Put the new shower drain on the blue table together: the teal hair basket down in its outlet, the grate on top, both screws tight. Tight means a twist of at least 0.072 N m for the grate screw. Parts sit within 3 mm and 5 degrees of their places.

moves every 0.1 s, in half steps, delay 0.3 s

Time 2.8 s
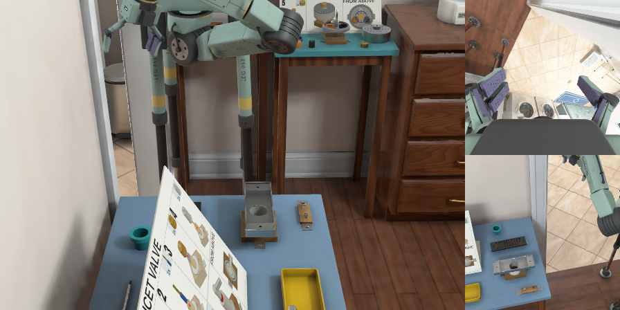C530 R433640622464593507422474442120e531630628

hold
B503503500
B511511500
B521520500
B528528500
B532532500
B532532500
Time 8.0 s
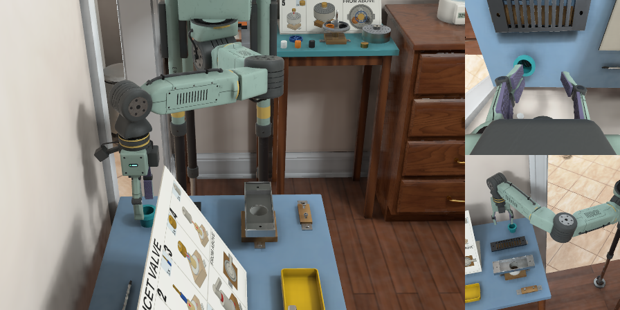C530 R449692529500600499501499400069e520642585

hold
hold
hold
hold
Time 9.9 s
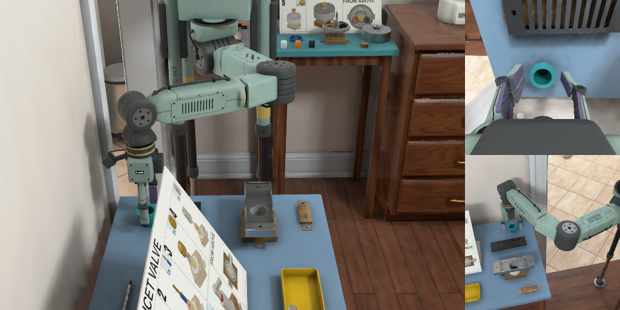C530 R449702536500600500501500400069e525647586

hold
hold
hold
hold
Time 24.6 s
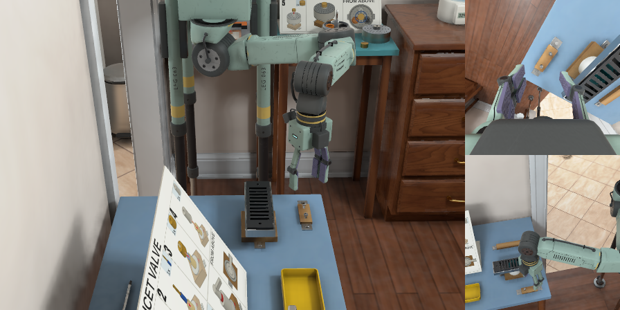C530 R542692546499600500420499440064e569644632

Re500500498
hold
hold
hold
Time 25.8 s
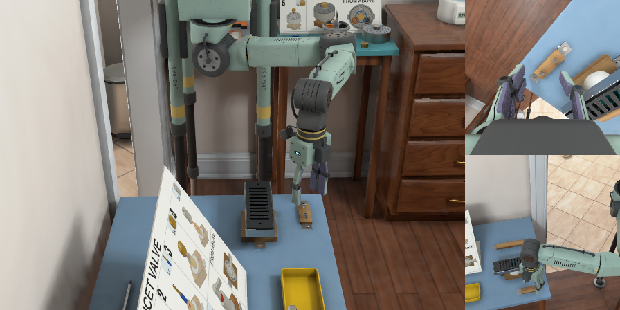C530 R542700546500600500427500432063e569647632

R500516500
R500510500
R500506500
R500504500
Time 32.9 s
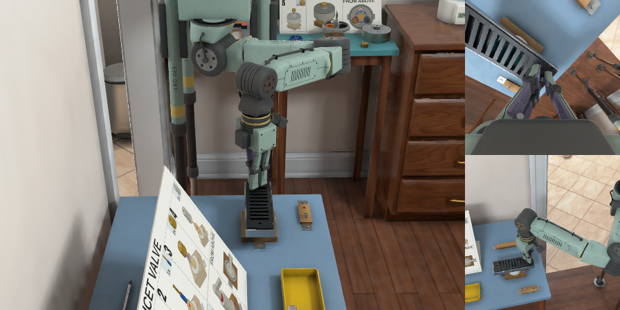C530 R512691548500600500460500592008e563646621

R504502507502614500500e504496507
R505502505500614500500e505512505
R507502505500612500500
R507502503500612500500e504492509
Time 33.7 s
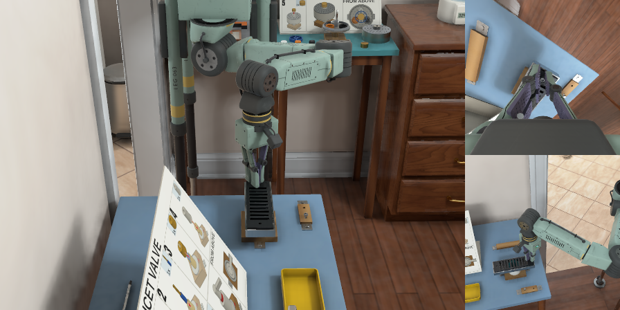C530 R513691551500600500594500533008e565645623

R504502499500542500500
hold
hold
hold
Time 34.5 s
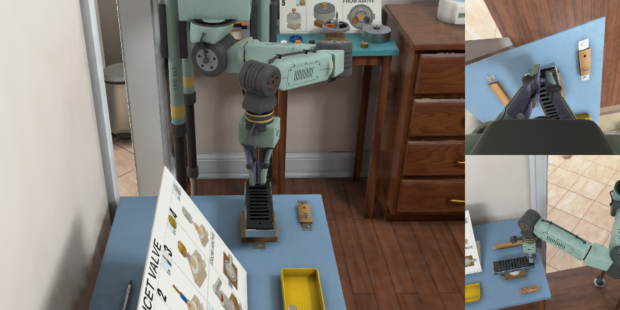C530 R514691551500600500595500470008e565648623

R496500499500402500500
R493500497500388500500e497474503
R493500497500380500500
R495500495500378500500e494472499
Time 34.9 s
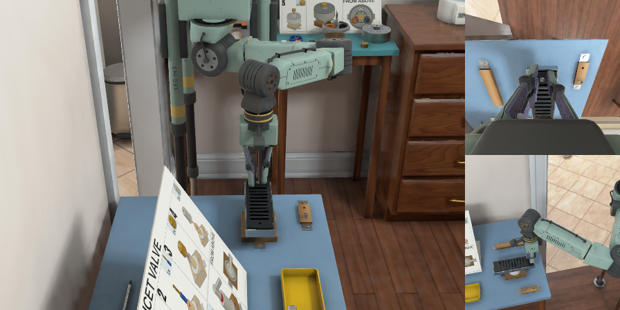C530 R513690551500600500599500515016e565645623

R497500495500380500500
R496500493500380500500e492472500
R498500492500380500500e492470502
R501500494500378500500e492470502
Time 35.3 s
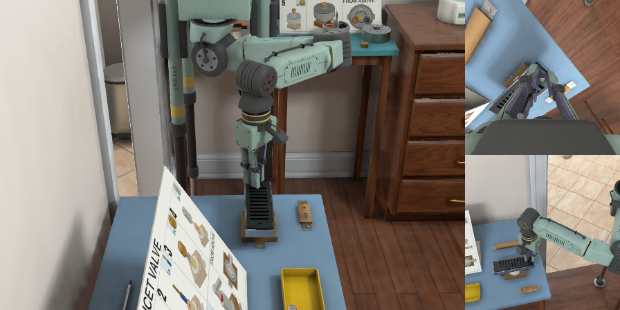C530 R512691550501600500553500585016e563639623

R501498494500378500500
R503500493498382500500e493472506
R505500495498382500500
R505500497500378500500e500498502
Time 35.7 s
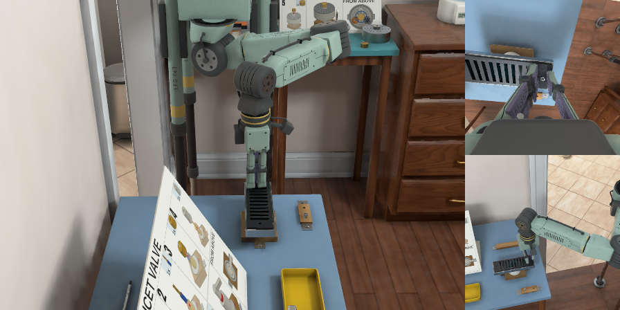C530 R512691549501600500468500595016e562633623

R505500497500380502500
R506502499500380502500
R508500500500382500500e503500505
R507498503500382500500e501496506
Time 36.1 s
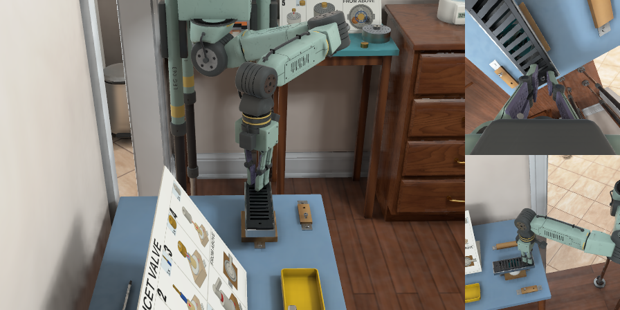C530 R513690547500600500407500536016e561631624

R507500503500380500500e503504503
R505500505500382500500
R505500505500380500500e504496507
R503500505500380500500e505506505
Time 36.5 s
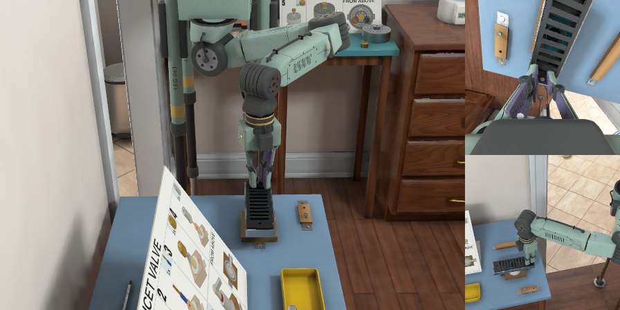C530 R514690548500600500412500452016e561630625

R501500506500380500500
R499500506500384500500
R499498506500400500500
R499500504500422500500e493474508
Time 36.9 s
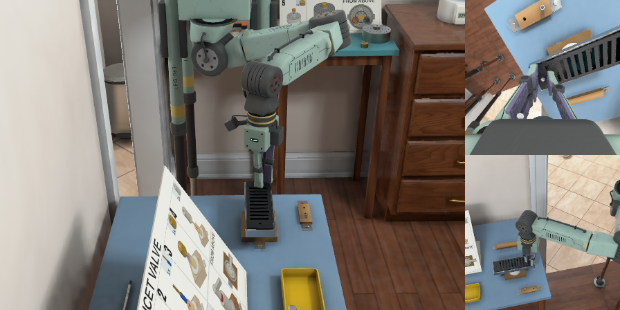C530 R515691549500600500482500402016e562631626

R500502502500456500500
hold
R500500502500498500500
hold
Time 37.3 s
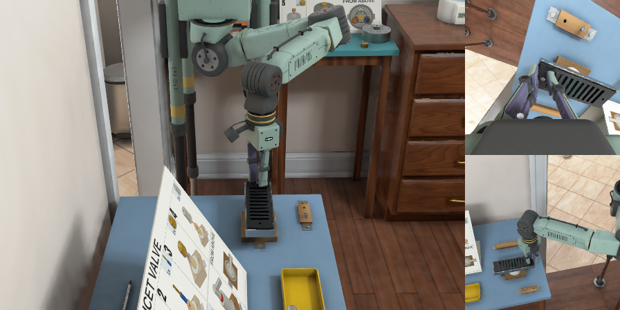C530 R515691550500600500545500411016e561626627

R500500500500502500484
R500500498500514500500
R500500498500530500500
R499500496500554500500
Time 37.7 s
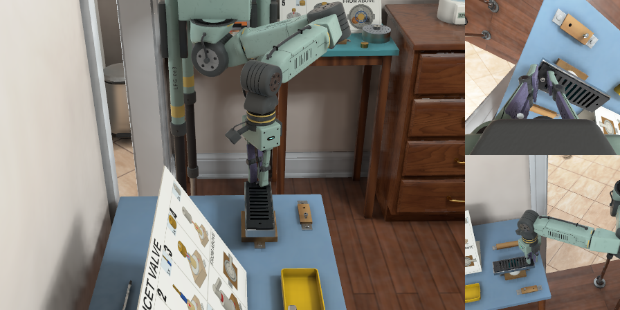C530 R515690550500600500548500412015e561626628

R501500496500576500500e505522493
R499500494500598500500
R499500494500612500500e506530489
R497500495500618500500
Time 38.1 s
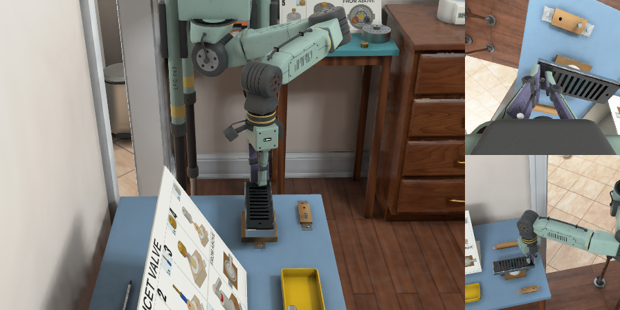C530 R515691549500600500513500401008e562629627

R495500495500618500500e501526487
R495500495502620500500
R493500497502622500500e499526486
R494500499500618500500
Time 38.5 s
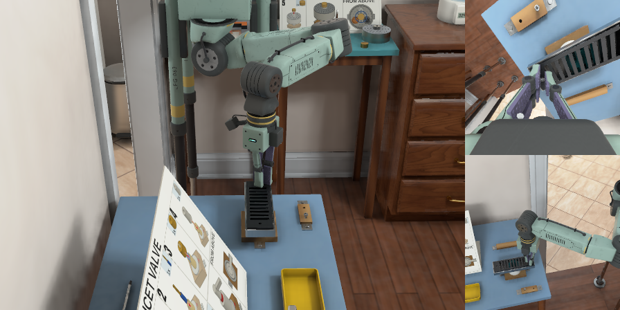C530 R515691548500600500436500423008e563636624

R492500502500618500500e500520492
R492500502500622500500e501518494
R493500504500622500500e501520494
R495500505502618500500e501522494
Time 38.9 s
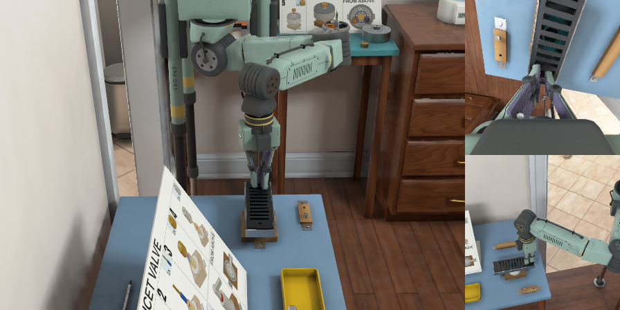C530 R513691547500600500400500500007e563641622

R495500505502618500500
R497500507502618500500e502518498
R497500507500620500500e501488506
R500500508500620500500e502480510
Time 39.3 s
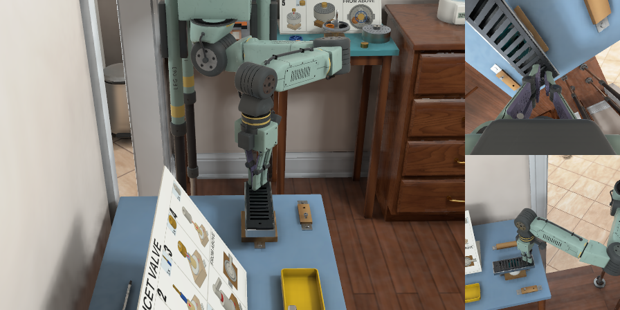C530 R512691548501600500436500577007e563646620

R502500508500618500500e503500505
R504500507502618500500e505516503
R503500505500618500500e503500505
R505500505500618500500e502484508
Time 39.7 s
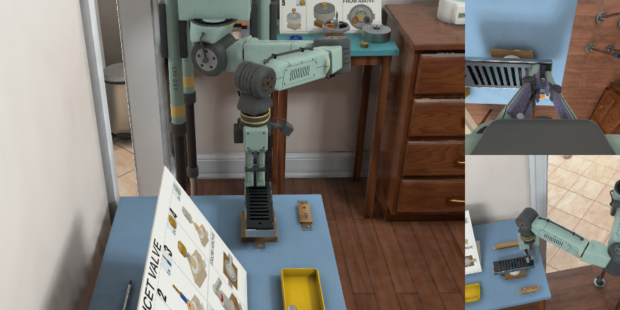C530 R512691549500600500519500598007e564645622

R507500505500618500500
R507500503500618500500e502514500
R506500501500616498500
R506500501500598498500e502514500
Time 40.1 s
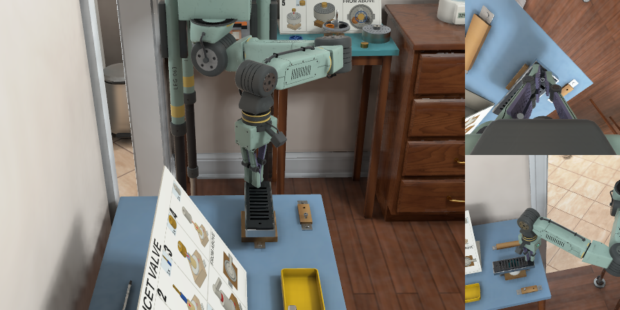C530 R513691550500600500587500549007e565645623

R506500499500578500500
R504500499500544500500
R500500500500514500500
R500500500500502500500
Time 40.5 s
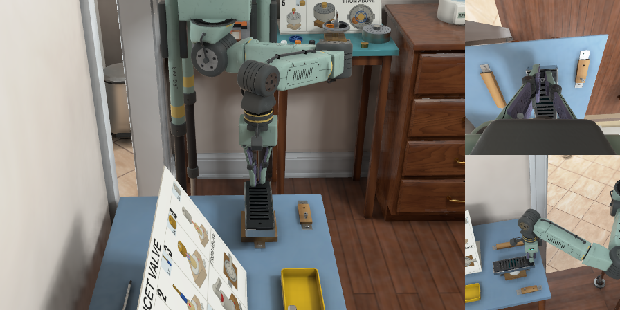C530 R514691551500600500598500478007e565649623

hold
R500500500500498500510
R500500500500486500508
R498500500500468500500e498490498
R496500499500446500500
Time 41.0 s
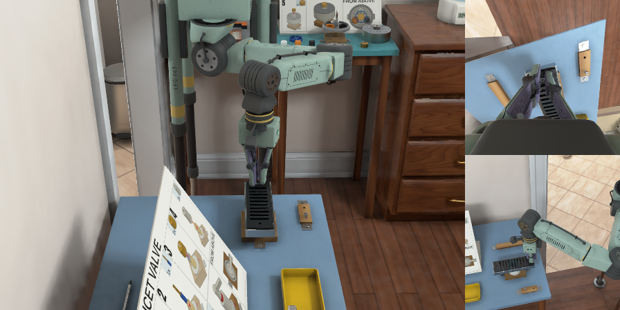C530 R514691551500600500596500472007e565649623

R496500499500426500500e498484500
R494500499500406500500
R494500499500388500500e496478501
R493500497500384500500
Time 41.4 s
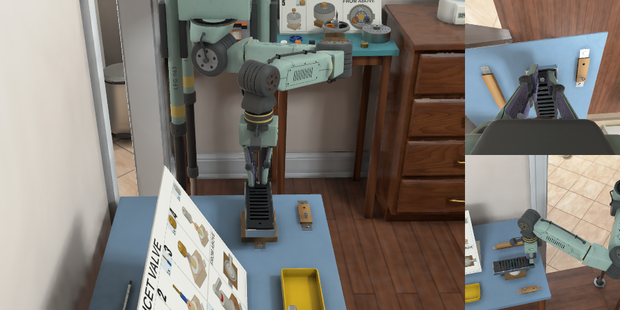C530 R513691551500600500600500501016e565647623

R495500495500380500500e496476501
R497500495500382500500
R499500494500382500500e494472501
R498500492500380500500
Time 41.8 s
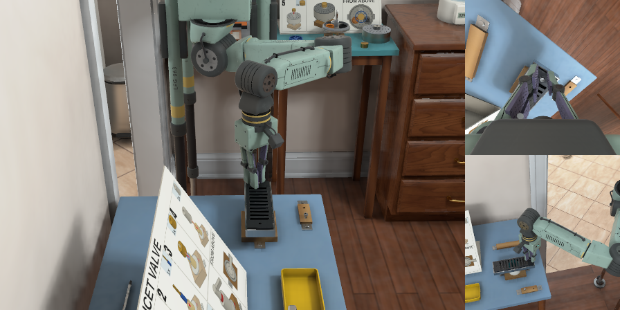C530 R512691550500600500568500573016e564643623

R498498492498382500500e495474503
R501500494500380500500e495474503
R505500495500380500500
R505500495500380500500e495474505
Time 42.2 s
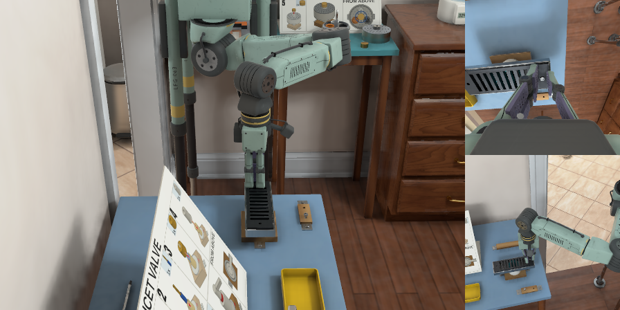C530 R512691549500600500489500599016e563637623

R505500495500380500500e493468508
R505500497500382500500
R506500499498382500500e500500502
R508500500500380500500
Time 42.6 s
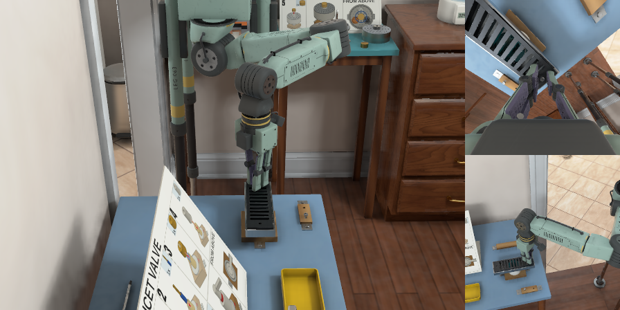C530 R513691547500600500416500555016e561631623

R507500503500382500500
R507498503500382500500e503502503
R505500505500380500500
R505502505500380500500e506504507
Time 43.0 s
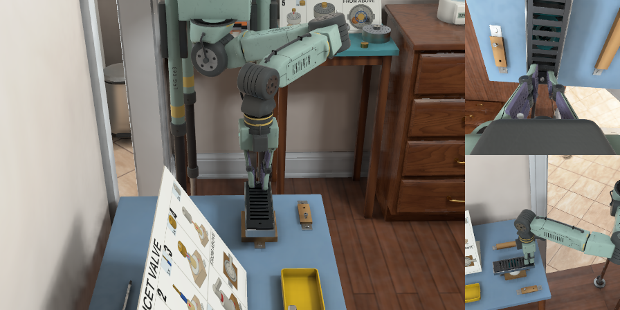C530 R514691547500600500404500472016e561630624

R504500507500378500500e506502507
R502500508500382500500e502490510
R501500506500384500500e504500507
R499500504500400500500
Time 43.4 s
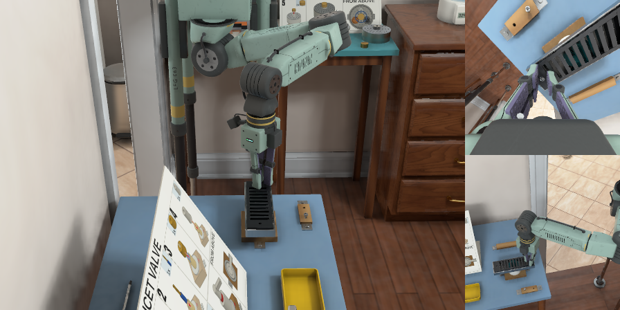C530 R515691548500600500460500409016e562631626

R499500504500420500500
R498498502500454500500
hold
hold
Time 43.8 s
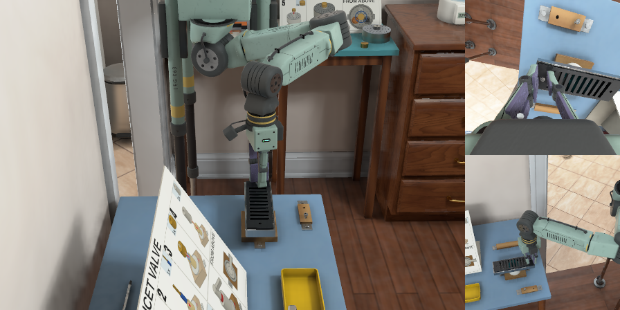C530 R515691549500600500535500406016e562630627

hold
R502500500500516500484
R502500500500532500500
R502502498500556500500
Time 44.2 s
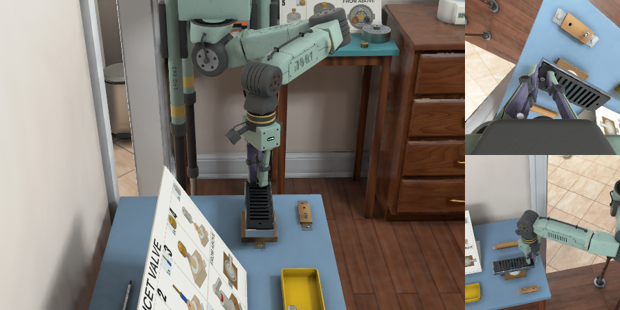C530 R515691550500600500547500412016e562629627

R501500496500576500500
R499500494500596500500e504526491
R499500494500610500500
R497500495500620500500e502526489
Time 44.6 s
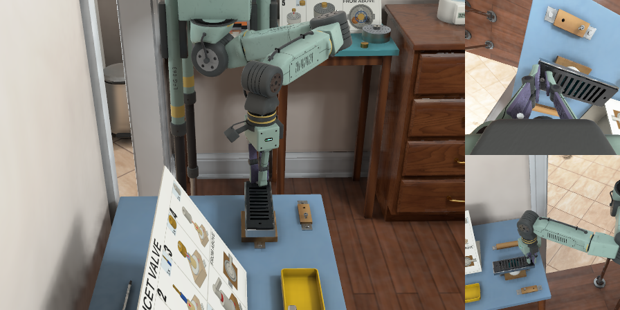C530 R515691549500600500519500402008e563633626

R495500495500620500500
R493500497500620500500e499524488
R493500497500618500500
R494500499500620500500e500520492
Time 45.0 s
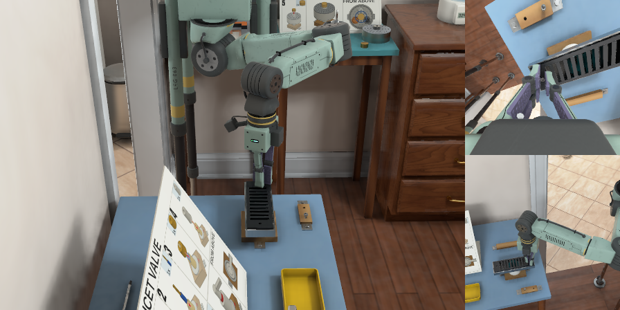C530 R515691548500600500442500418008e563639623

R492500502500622500500
R493500504500620500500e501518496
R493500506502620500500e499514494
R495500505502622500500e502516498
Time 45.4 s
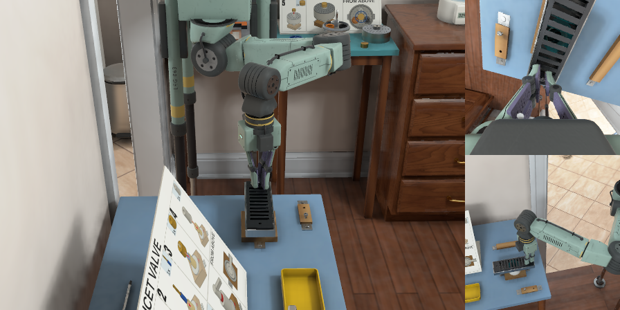C530 R514691547500600500400500491008e563644621

R495500507502620500500e500500500
R498500509500620500500e501486506
R500500508500620500500e504496507
R502500508500620500500e502510502
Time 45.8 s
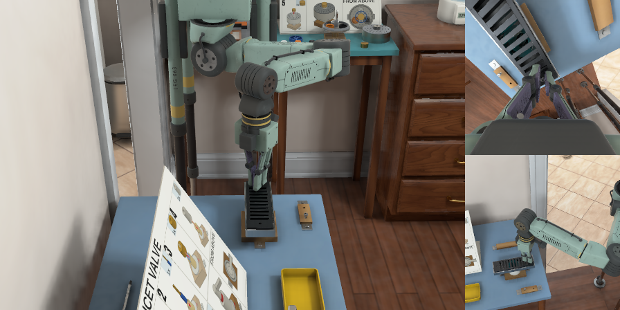C530 R512691548500600500429500571008e563646620

R502500508502618500500e502508502
R504500507500618500500e501488506
R506500507500618500500e504490509
R507500505500620498500e503506503
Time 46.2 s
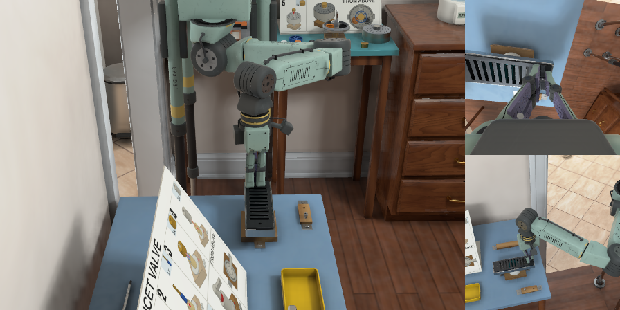C530 R511691549500600500510500600008e564646621

R507500505500620498500e502516500
R509500502500620500500e501490506
R508500500500614500500e502484508
R508500498500602500500e503498505
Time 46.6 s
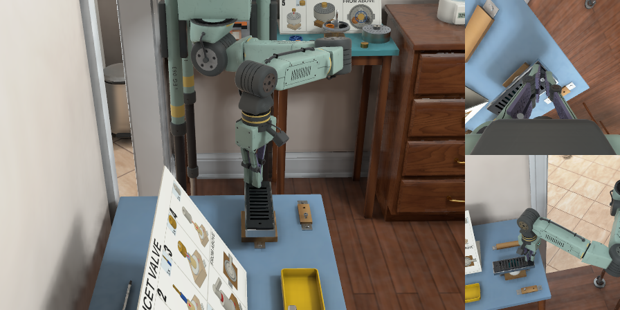C530 R512691550500600500583500556008e565647623

R506500499500578500500e502512500
R504500499500544498500
R502500500500516498500
hold
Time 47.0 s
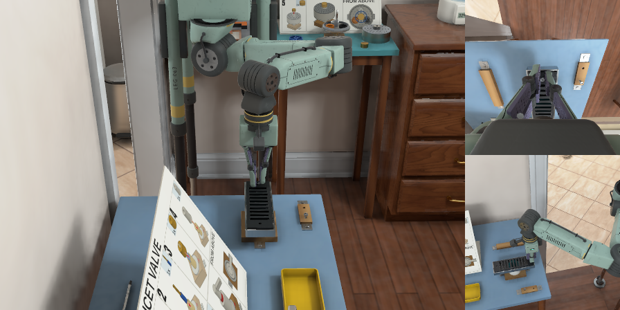C530 R514691551500600500598500482008e565646623

hold
R500500500500484500510
R498500500500466500508
R496502499500444500500e498488500
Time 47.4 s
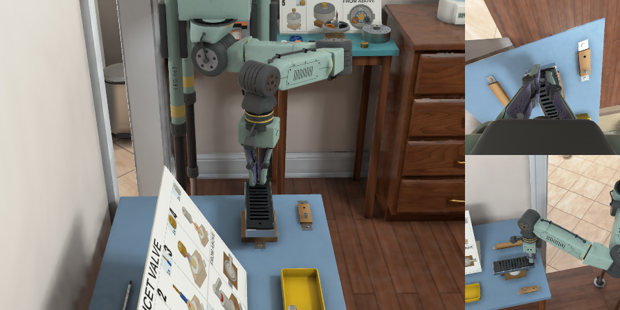C530 R514691551500600500595500470008e565646623

R494502499500426500500
R494500499500404500500e499480504
R495500497500388500500
R495500497500382500500e494474499
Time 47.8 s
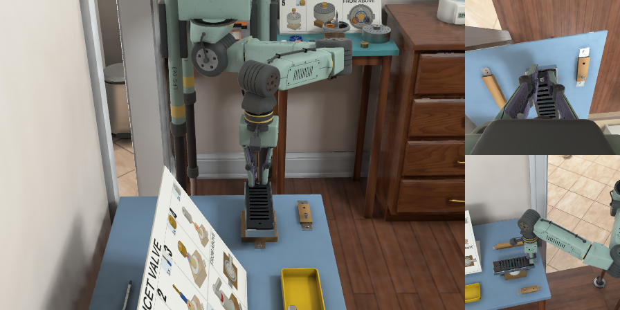C530 R513691551500600500600500499016e565645623

R495500495500378500500
R497500495500382500500e495472503
R496500493498380500500
R499500494500380500500e492470502
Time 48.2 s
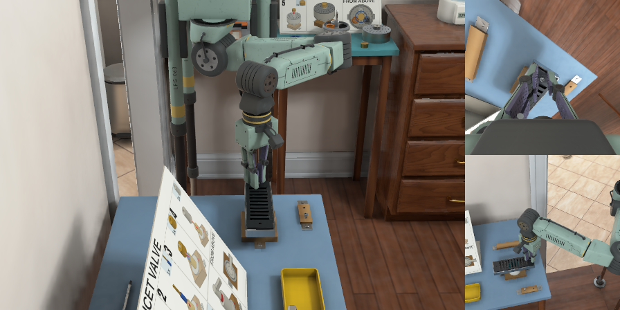C530 R512691550500600500569500572016e564640623

R499500494500380500500
R501500494500380500500e490470502
R503500493500382500500
R505500495500380500500e496490499
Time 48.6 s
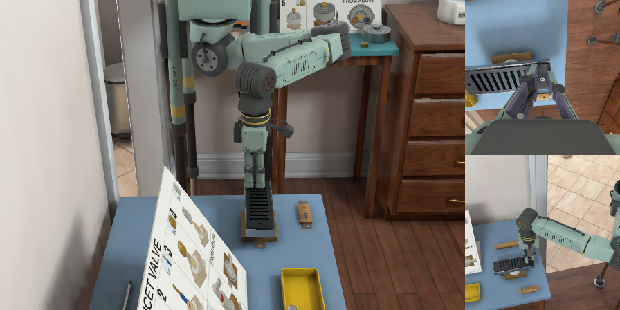C530 R512691549500600500489500599016e562634624

R505500495500380500500
R505500497500382500500
R508500498500380500500e503502503
R508500500500378500500e505506505
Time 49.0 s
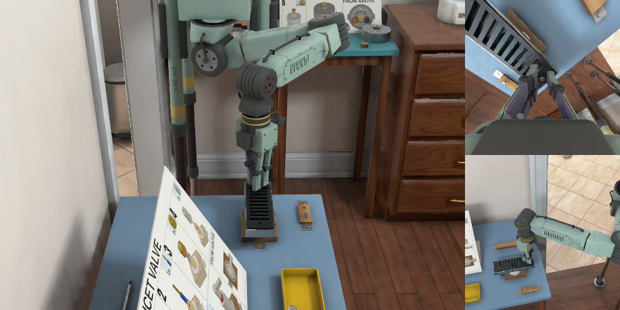C530 R513691548500600500417500555016e561631624

R507500503500378500500e503500505
R507500503500378500500e505504505
R505500505500382500500
R505502505500380500500e506506507
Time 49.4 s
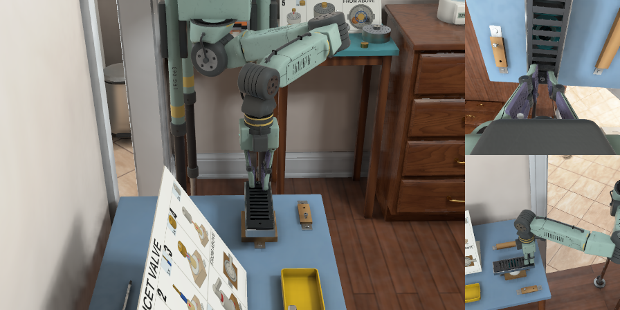C530 R514691547500600500404500471016e561630624

R503500505500382500500
R501500506500380500500
R500500508500382500500e503500505
R499500506500400500500e507512503
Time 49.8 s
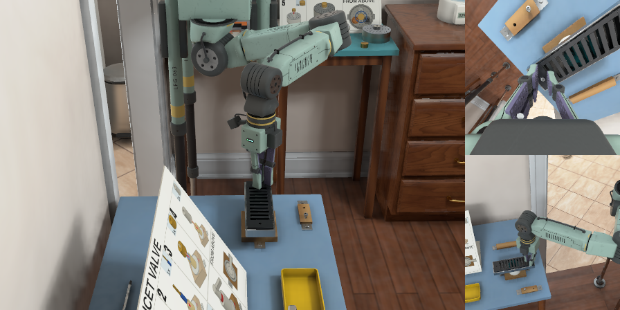C530 R515691548500600500460500408016e562631626

R499500504500420500500
R498500502500456500500
hold
R500500500500498500500
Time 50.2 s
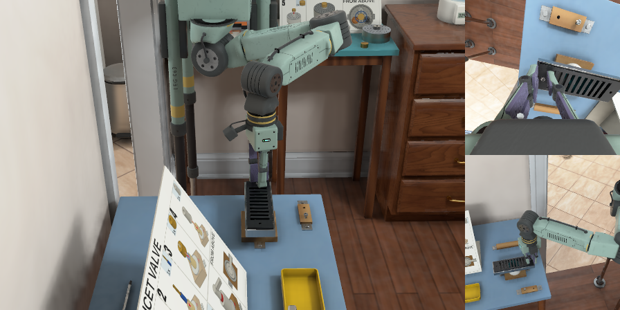C530 R515691550500600500536500407016e563631627

hold
hold
R500500498500514500484
R502500498500532500500
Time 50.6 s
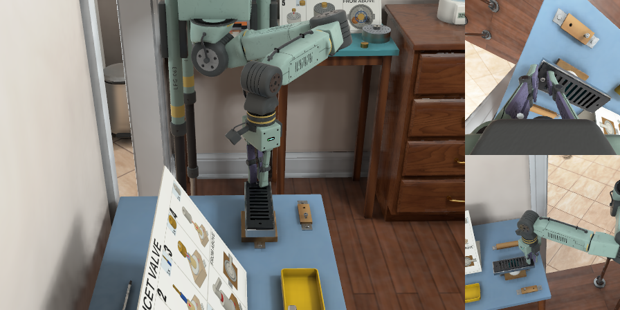C530 R515691550500600500548500412016e562630627

R501500496500556500500e501510496
R501500496500576500500
R501500494500598500500
R499500494500612500500e504530489
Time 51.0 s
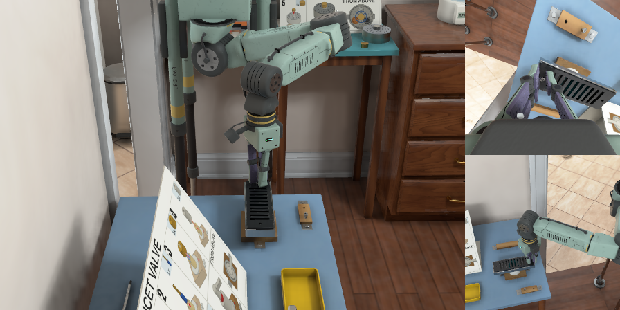C530 R515691549500600500528500404009e563632626

R497500495500618500500
R497500495500618500500e499522488
R495500495500618500500
R493500497500622500500e500522490
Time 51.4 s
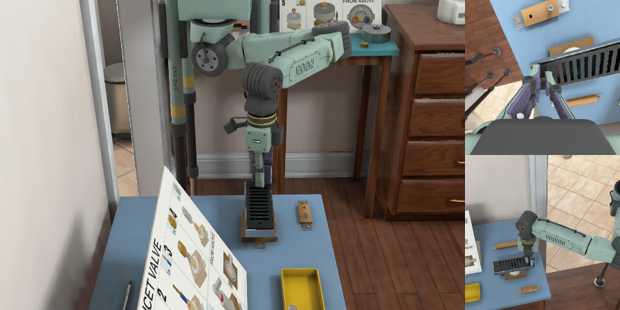C530 R515691548500600500452500412008e563638624

R494500499500622500500
R494500499500620500500e501522494
R494500501500618500500
R495500503500618500500e502516498
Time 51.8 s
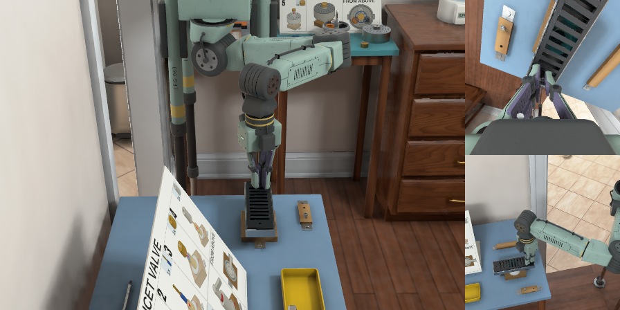C530 R514691547500600500402500480008e563643622

R495500505500620500500
R495500505500620500500e500496502
R497500507502618500500e502482508
R499500506502620500500e501492504
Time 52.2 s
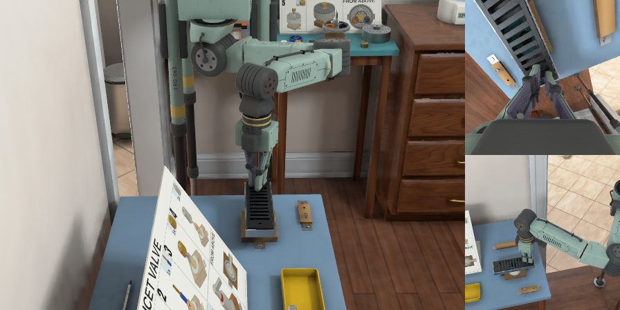C530 R512691547500600500422500563008e563647620

R500500508500620500500
R502500508500622500500e502508502
R504500507500620500500e502484508
R506500507500620500500e504490509
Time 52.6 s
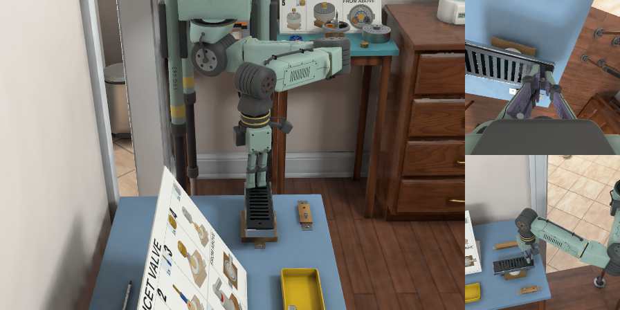C530 R512691549500600500498500600008e564646621

R505500505500620498500e503506503
R507500505500620498500e502514500
R507500503500618500500e501490506
R508500500500614500500e502484508
